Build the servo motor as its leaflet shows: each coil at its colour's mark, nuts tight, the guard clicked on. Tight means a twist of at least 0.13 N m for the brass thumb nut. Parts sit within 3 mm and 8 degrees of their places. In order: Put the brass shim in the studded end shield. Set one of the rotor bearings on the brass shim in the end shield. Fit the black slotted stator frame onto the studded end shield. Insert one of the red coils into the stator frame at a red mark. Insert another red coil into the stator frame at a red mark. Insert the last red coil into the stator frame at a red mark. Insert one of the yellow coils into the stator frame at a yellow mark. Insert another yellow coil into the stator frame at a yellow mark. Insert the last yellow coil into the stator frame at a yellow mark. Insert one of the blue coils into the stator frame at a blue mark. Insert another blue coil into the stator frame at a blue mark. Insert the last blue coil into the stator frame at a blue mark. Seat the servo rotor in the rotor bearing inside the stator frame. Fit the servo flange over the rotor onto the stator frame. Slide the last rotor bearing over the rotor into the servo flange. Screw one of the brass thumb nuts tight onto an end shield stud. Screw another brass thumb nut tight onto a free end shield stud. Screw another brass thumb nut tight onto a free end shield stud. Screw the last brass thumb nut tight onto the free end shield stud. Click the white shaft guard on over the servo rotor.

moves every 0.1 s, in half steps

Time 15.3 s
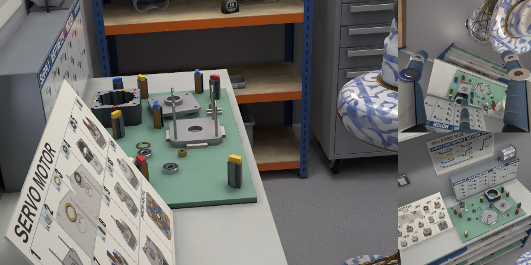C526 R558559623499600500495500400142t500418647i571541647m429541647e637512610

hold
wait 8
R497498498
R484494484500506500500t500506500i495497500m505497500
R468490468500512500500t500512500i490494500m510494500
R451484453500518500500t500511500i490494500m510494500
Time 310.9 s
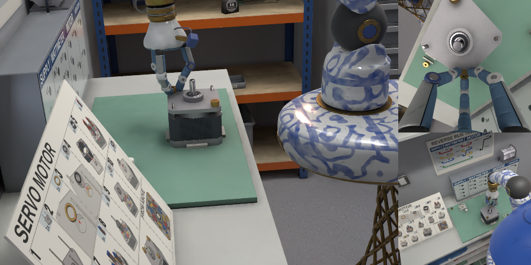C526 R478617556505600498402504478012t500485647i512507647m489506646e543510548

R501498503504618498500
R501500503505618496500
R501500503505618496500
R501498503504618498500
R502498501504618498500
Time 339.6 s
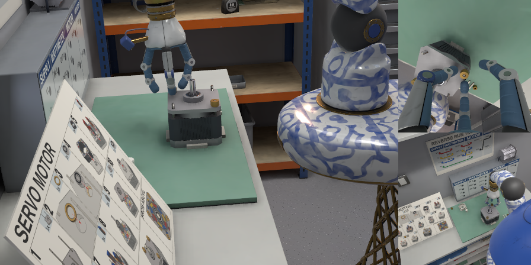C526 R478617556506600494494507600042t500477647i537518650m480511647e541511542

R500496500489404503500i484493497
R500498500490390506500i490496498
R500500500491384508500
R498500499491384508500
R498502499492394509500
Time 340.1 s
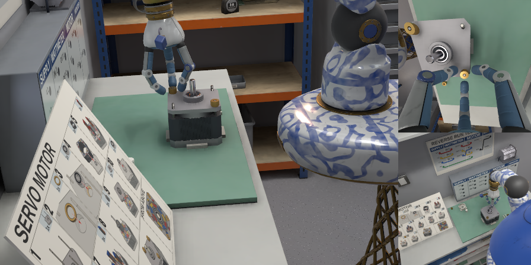C526 R478617556508599493409510539031t500477647i521512647m480511647e541511547

R500504500495414509500
R502502501497450505500
R500500500499482502500
hold
hold
hold
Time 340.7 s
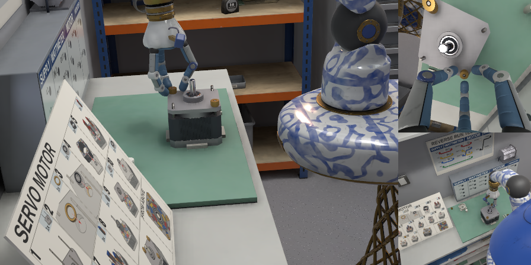C526 R478617556507600494401507509031t500477647i521512647m480511647e541510549

hold
hold
R500502500
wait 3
R500498500502502501500t500505500i495497500m504498500
R500498500503504502500
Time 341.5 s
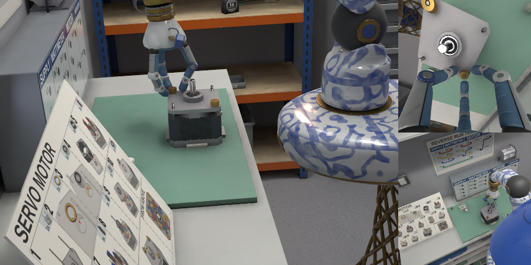C526 R478618556507600494401507509031t500477647i521512647m480511647e541510548

R500500500505504503500t500505500i495497500m504498500
R500500500505504503500t500505500i495497500m505498500
R500500500503506502500t500505500i495497500m504498500
R499500502502508501500t500500499i495497500m504497500
R498500503502512501500m505497500
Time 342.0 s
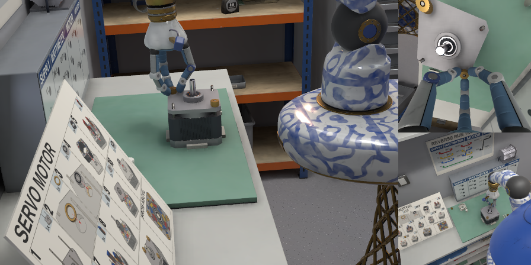C526 R478618556504600498401505515016t500483647i514508648m486508647e542510548

R498500503500514500500t500499499i499500499
R499500502500514500500m505497500
R500502500500512500500t500505498i491496496m505497497
R500500500500508500500t500512495i483491491m512493492
R500500500t500514493i481489489m515491489
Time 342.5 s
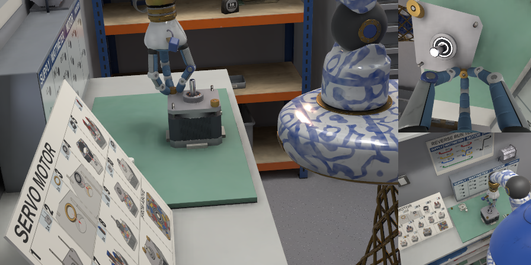C526 R478618557504600497403504525014t500482646i513507647m490506647e542510547

hold
Rt500513494i483489490m513491491
R500498500501504498500
R502498501501522498500
R502500501501540498500
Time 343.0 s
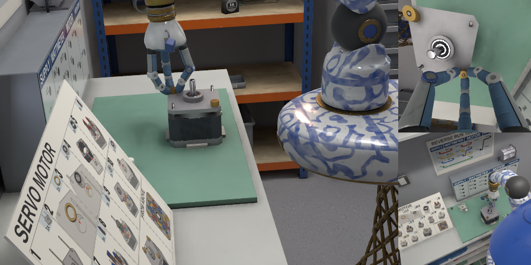C526 R478618557504600497407505536012t500483646i512506647m491506646e542510547

R502500501500532500500
Rt500514493i481490488m514489490
Rt500515493i480490488
Rt500516492i478489486m516487488
R502498501501504498500t500518491i476488484m518486486
R502498501501524498500
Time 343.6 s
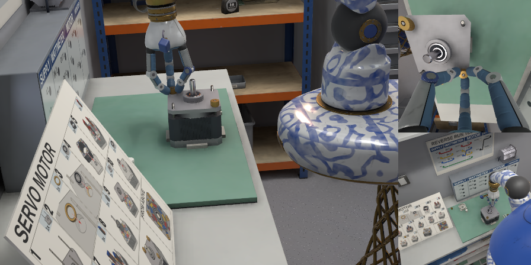C526 R478618557504600497411505546012t500483646i513504647m491506646e542510547

R502500501503540499500
R503500499503530499500i475489484
R501498498500512500500i474490484m515485487
hold
hold
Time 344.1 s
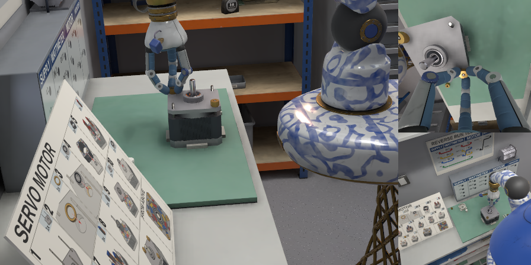C526 R478618557503600497422505562012t500483646i513504647m493507645e543510546

R501500498501524498500m514483487
R503500499501542498500
R502498501501532498500
R502498501t501518490i475490484m513481487
hold
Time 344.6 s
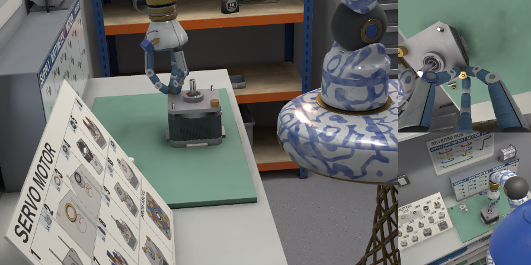C526 R478618557503600496436505577011t500483646i512503647m493508645e542510546

hold
R501498498498496499500t500510495i487495493m508492494
R501498498496490495500t500500501i500499500m501500500
R501498498t500499500i501500500m499500500
Rt500498500i501500500m499500500
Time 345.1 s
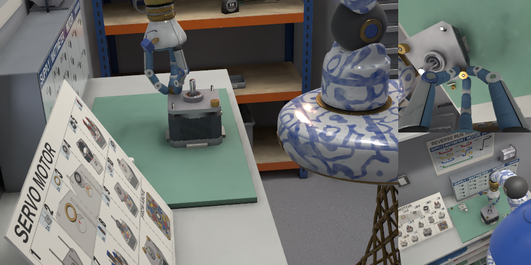C526 R478618557506600495433508574015t500481647i514504647m491510646e541510546

Rt500498499i501501499m498500499
Rt500497499i502501499m498500499
Rt500494500i508506499m490502500
Rt500496501i507506500m488502501
Rt500499501i504505500m491502501
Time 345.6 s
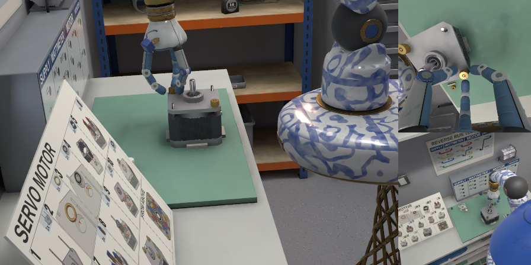C526 R478618556506600495433508574030t500476647i520510646m482512646e541510546

R500500500500494500500t500501500i501503500m496500500
R500498500496470500500
R500496500491442499500m500499500
R500496500491414504500
R498498499492392507500
